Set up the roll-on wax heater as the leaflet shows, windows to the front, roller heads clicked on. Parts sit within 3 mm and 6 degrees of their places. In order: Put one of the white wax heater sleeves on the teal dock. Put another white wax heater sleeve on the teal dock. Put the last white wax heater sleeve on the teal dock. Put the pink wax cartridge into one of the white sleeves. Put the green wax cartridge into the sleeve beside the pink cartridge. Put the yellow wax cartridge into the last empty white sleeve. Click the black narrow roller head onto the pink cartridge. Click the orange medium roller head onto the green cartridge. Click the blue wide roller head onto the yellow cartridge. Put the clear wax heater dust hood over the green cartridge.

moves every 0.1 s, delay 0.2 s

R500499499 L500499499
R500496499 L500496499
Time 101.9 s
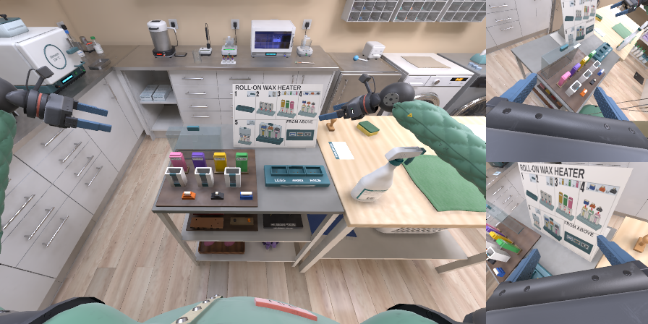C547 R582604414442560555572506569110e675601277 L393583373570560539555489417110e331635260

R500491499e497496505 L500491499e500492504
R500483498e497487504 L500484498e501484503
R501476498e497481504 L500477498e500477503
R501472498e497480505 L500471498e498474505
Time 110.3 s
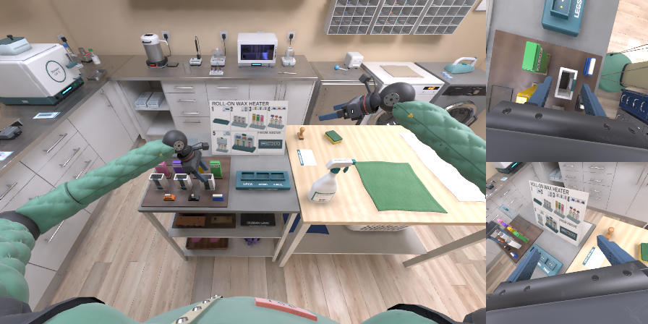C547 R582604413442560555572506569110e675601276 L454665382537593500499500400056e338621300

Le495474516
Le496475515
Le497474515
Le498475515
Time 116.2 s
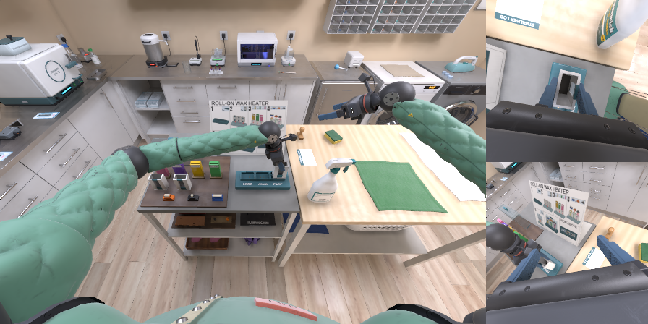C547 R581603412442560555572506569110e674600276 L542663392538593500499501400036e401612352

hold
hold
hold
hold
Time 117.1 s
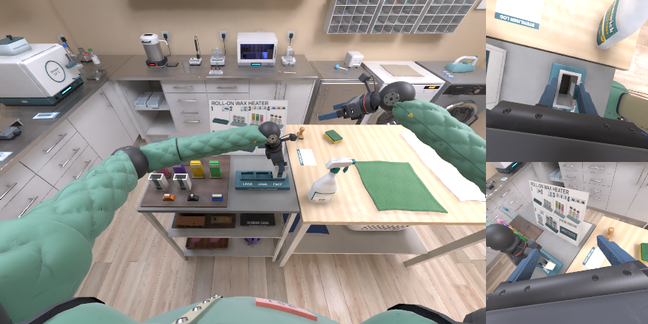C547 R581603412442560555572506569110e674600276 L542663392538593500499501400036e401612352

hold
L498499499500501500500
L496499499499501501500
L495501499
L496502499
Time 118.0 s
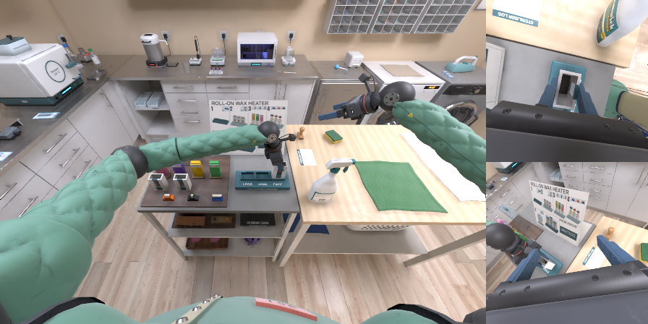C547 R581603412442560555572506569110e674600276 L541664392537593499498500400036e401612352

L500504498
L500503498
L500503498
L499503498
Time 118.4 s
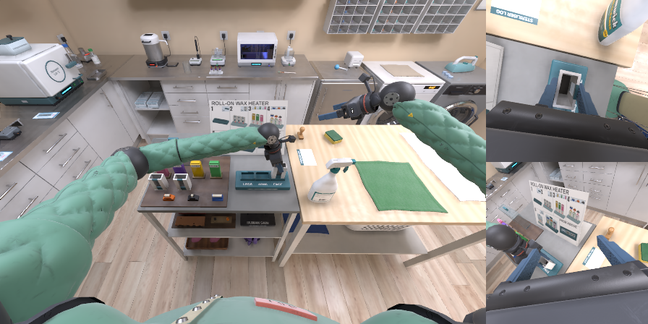C547 R581603412442560555572506569110e674600276 L541666393536593499498500400036e401613352

L499502498
L500501498
L499498499500500500500
hold
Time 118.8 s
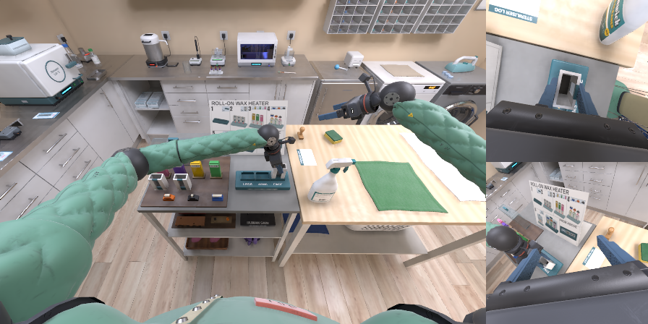C547 R581603412442560555572506569110e674600276 L541667393537593499498500400036e401614351

hold
hold
hold
hold
L500498498500500499518
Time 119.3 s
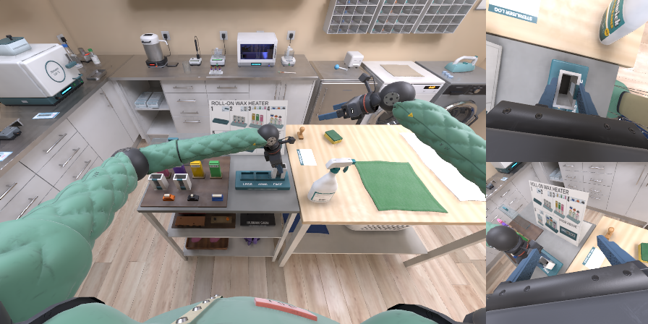C547 R581603412442560555572506569110e674600276 L541667393536593499498500400036e401613351

hold
L500498498500501500500
hold
hold
L499492499
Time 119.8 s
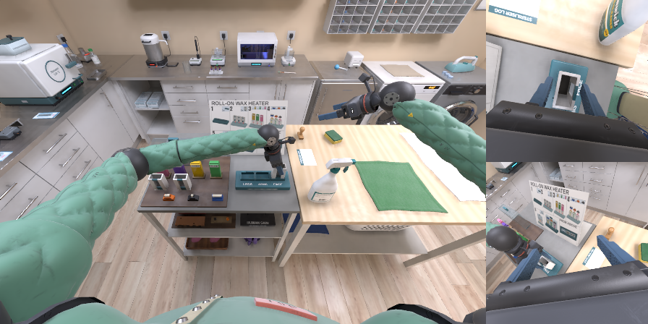C547 R581603412442560555572506569110e674600276 L541667392537593499498500400054e401614351

L498481499
L487474498
L470473496500500500503
L454479495
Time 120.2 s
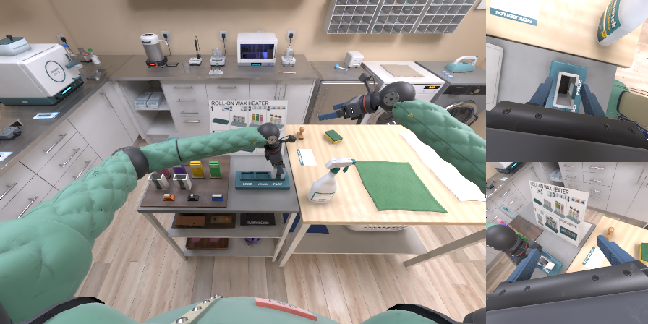C547 R581603412442560555572506569110e674600276 L541664392537593499497500400054e401612352

L446487494
L442494493
L441497493
L441498494
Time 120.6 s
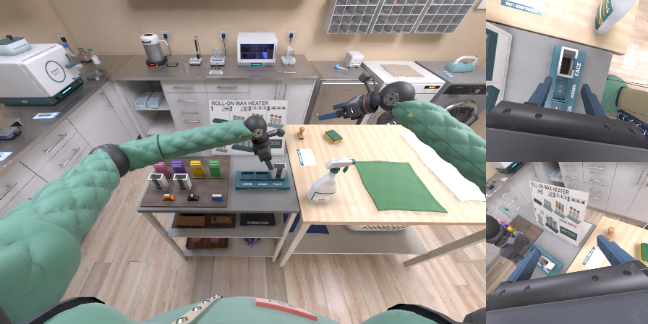C547 R580603412442560555572506569110e674600276 L525656391537593499498500400057e385608349

L441499494
L441499494
L440499493
L442498493
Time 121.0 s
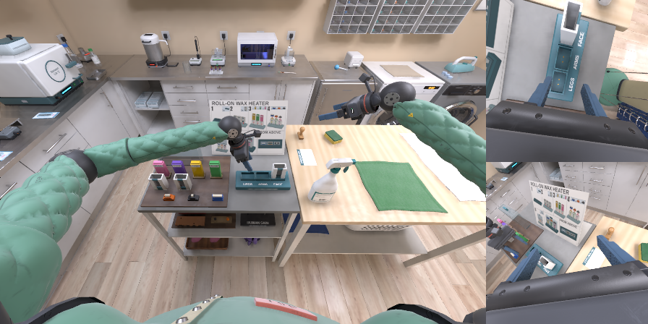C547 R581603412442560555572506569110e675600276 L502655389537593499498500400057e365605339

L440498494
L442498494
L441499494
L441499494e466484469
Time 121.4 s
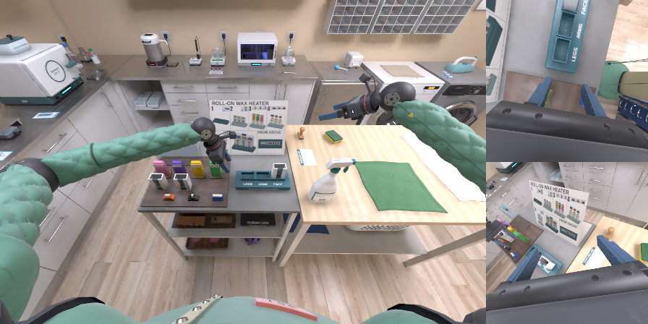C547 R581603413442560555572506569110e675600276 L478655387537593499497500400057e346600326

L442499494500500499500e469483469
L441500494
L442502493
L441507493
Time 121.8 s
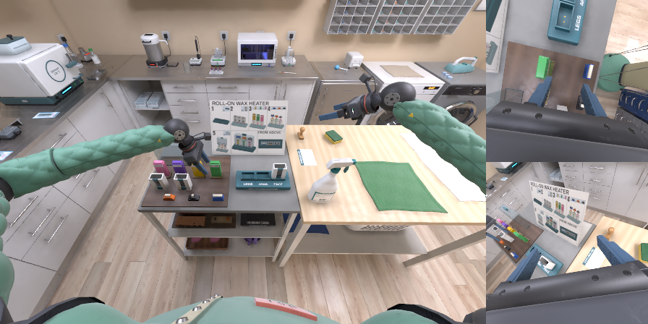C547 R582603413442560555572506569110e675600276 L454655385537593499497500400057e331593311

L445512494
L458518495
L479520497
L494516498
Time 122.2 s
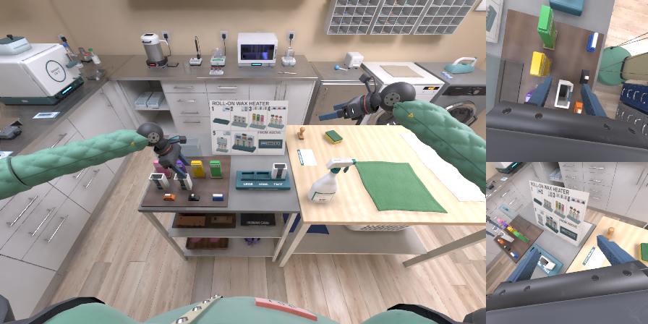C547 R582603413442560555572506569110e675600276 L430658383538593499498500400057e319588296

hold
hold
hold
hold
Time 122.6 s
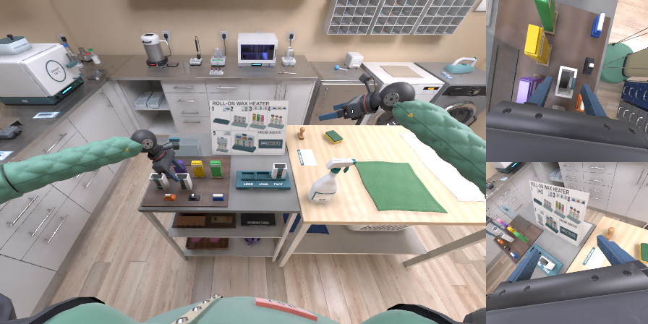C547 R582603413442560555572506569110e675601276 L425665383538593499498500400057e318588293

hold
L502506500
L505514500
L506518499500499500500
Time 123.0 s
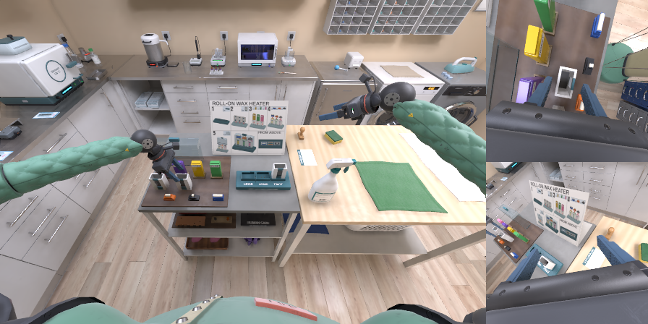C547 R582603413442560555572506569110e675600276 L425665382538593499497500400057e318588293

L504516499
L502511499e506505508
L501506499
L500501499500500500500
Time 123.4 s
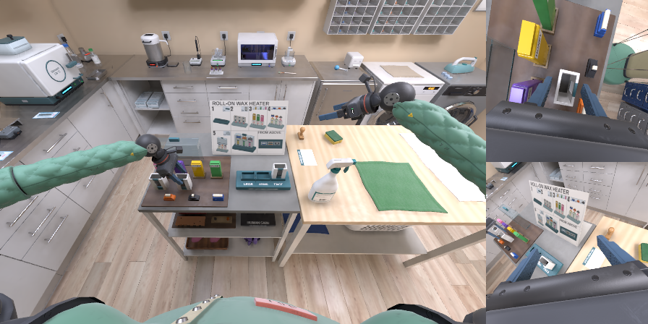C547 R582604413442560555572506569110e675601276 L427671383538593499498500400057e320591294

hold
hold
L500499499500500500467
hold
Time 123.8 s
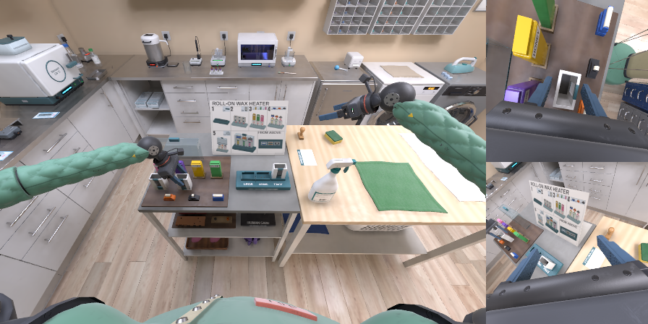C547 R582603413442560555572506569110e675600276 L427673383538593499498500400057e320591295

hold
hold
hold
hold
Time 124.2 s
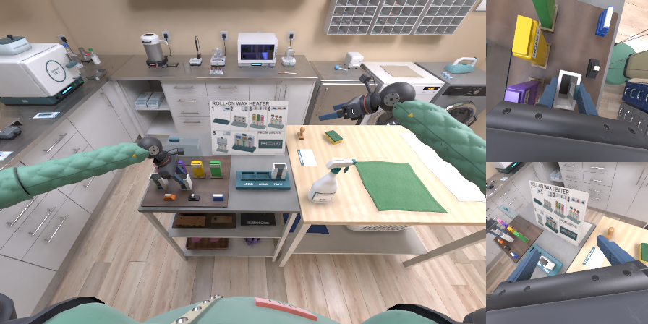C547 R582603413442560555572506569110e675601276 L427673383538593499498500400036e320591295

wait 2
L501489499
L503480499
L513470501
L525467502
L540468504
L549476504
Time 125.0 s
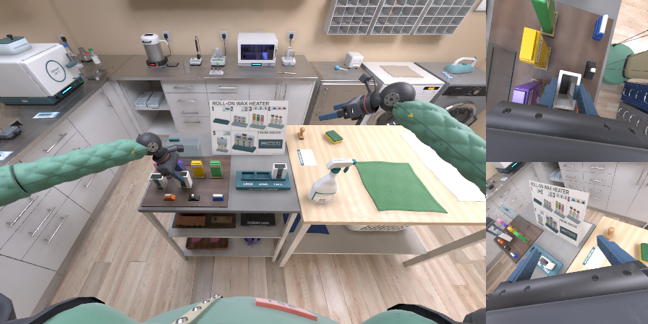C547 R582603413442560555572506569110e676600276 L429667383537593499498499400036e320590296

L555483505
L556489505e532514540
L555493505e535514540
L554495505501500499500e537515538
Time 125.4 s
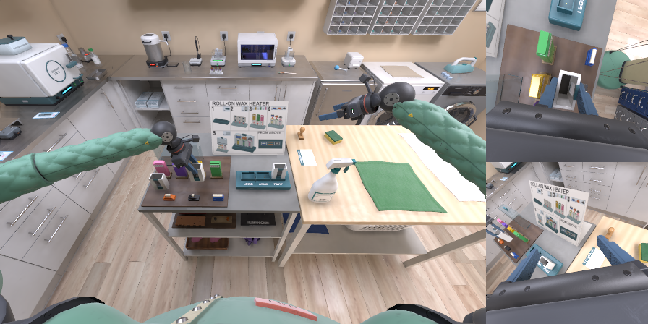C547 R582604413442560555572506569110e675601276 L448657385537593499498499400036e328593308

L555497505
L556498505
L556499505
L555500505
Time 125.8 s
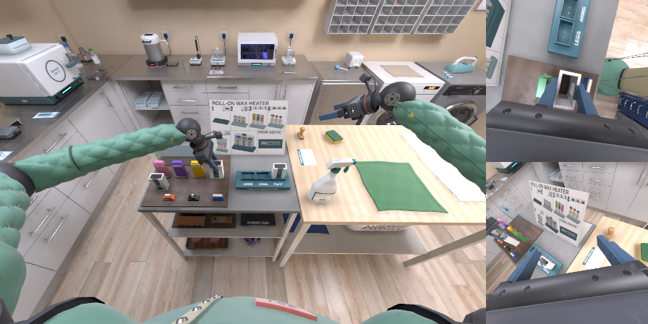C547 R582603413442560555572506569110e675600276 L471655387538593499498500400036e341598322

L555501505
L554501505
L554501505
L554502504
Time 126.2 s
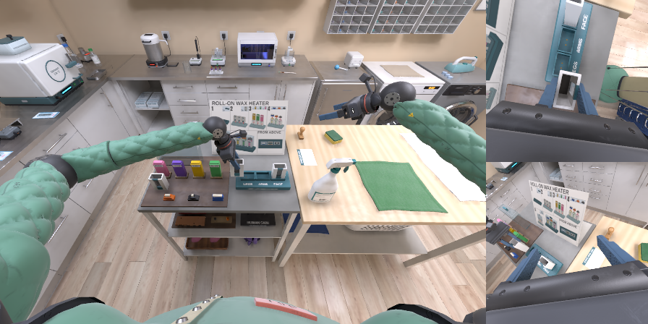C547 R581603413442560555572506569110e675600276 L494656390538593499498500400036e359604335

L549504504e549507524
L541505503
L526507502
L512508500
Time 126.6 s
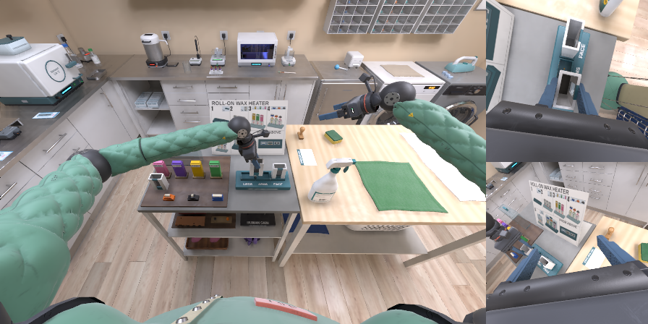C547 R581603412442560555572506569110e674600275 L516658392538593499498500400036e378608345

L504505499
L500500499
hold
hold
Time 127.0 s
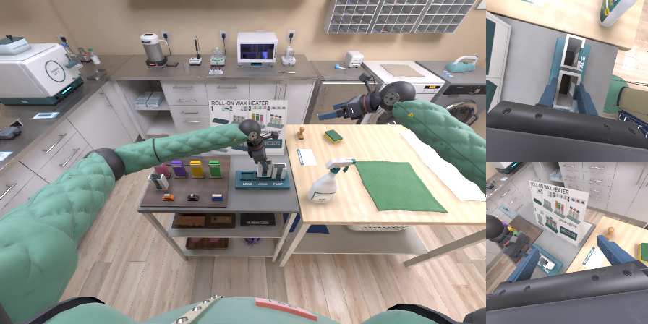C547 R581603412442560555572506569110e674600276 L524661392538593499498500400036e384610347

hold
L498499499
L497501500
L495502500
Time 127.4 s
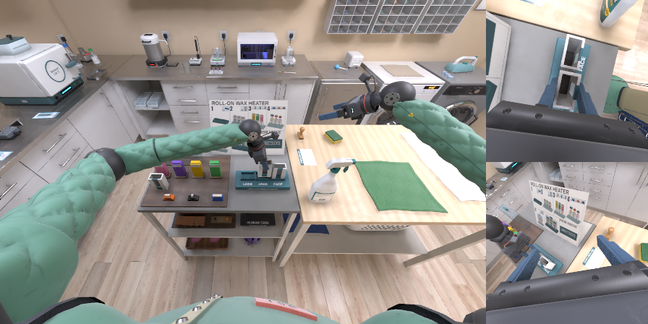C547 R581603412442560555572506569110e674600276 L524661393538593499498500400036e385610347

L495503499499500500500
L496503499
L498503499
L499503499
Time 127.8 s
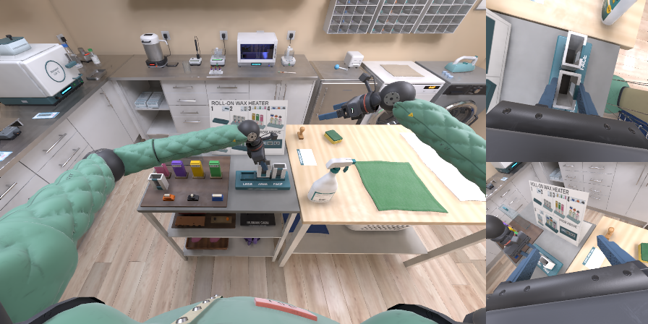C547 R581603412442560555572506569110e674600276 L523662393538593499498500400036e384610347

L499504499
L499504499
L499504499
L499504498
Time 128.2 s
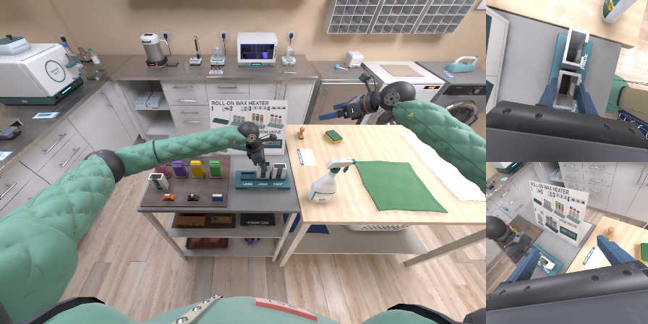C547 R581603412442560555572506569110e674600276 L522665393538593499498499400036e384611346

L499504498
L499503499
hold
hold
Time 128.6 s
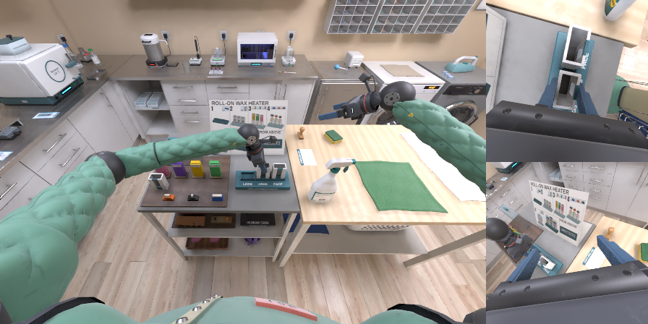C547 R581603412442560555572506569110e674600276 L523667393538593499498499400036e384612346

L499500499500500500518
hold
hold
hold
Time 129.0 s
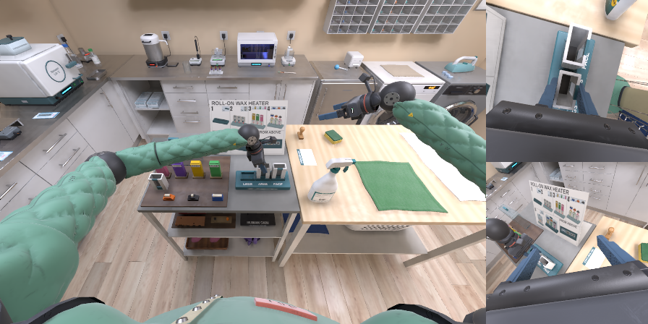C547 R581603413442560555572506569110e674600276 L523667393537593499498499400037e384612346

hold
hold
L499492498
L499483499
L490476498501500500503
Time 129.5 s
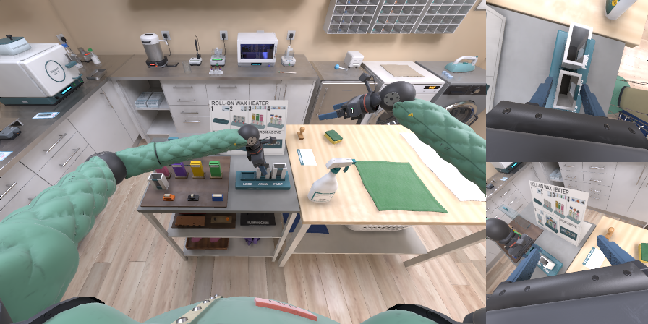C547 R581603412442560555572506569110e674600276 L523668393538593498498499400054e384613346

L475474497
L459478496
L448485495
L443492494
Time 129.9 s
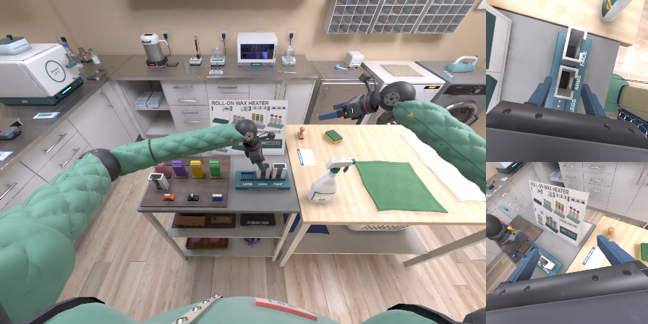C547 R581603412442560555572506569110e674600276 L518660392537593499498500400057e379609345

L441496494
L443497494
L443498494
L443498494
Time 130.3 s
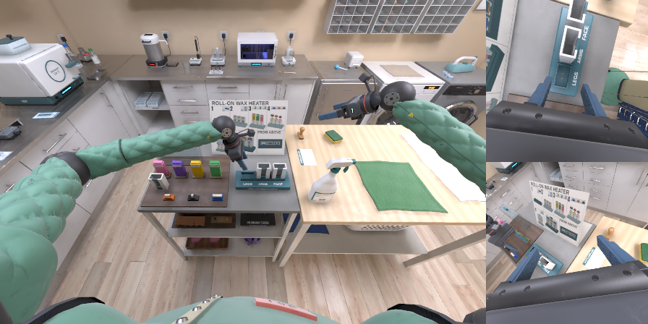C547 R581603412442560555572506569110e675600276 L496656391538593500498500400057e361604337

L443499494
L443499494e465486471
L442498494e467484471
L443498494e469485470
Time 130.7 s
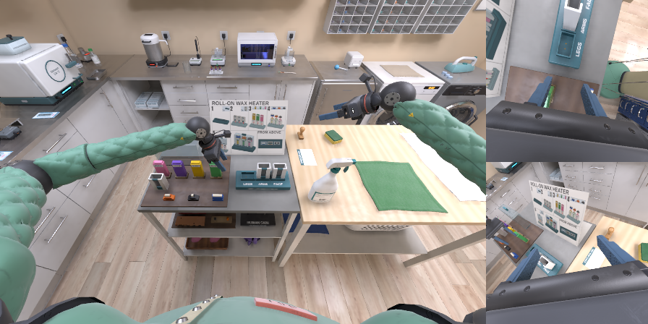C547 R581603413442560555572506569110e675600276 L473656389538593499498500400057e344600324

L443499494e471487469
L443499494e473486469
L443499494e475484470
L441499494
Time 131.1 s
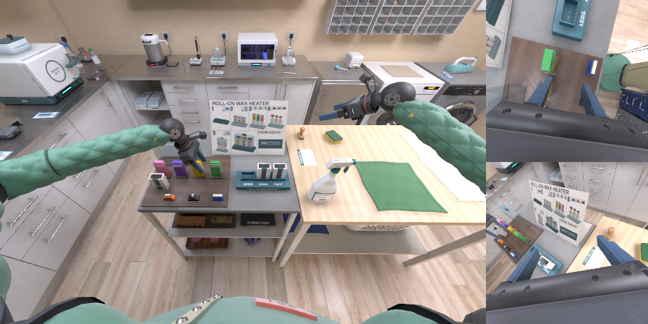C547 R582603413442560555572506569110e675600276 L450656387538593500498500400057e329593310

L444499494500500499500
L443499495
L442501495
L443506494
